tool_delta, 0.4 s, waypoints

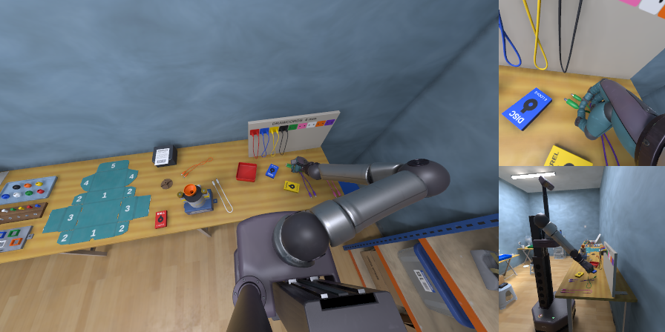R 253 855 498, -33 94 7, 24 1 97, 0, tips 18 38 106, 20 49 108, 7 46 61, -10 43 55, -22 43 50. Base. Camera 903, 0 86 51, 100 0 0

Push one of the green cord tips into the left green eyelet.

R533501385502509518501t501515491i503485488m500499501r500500501l500499500 B500500500
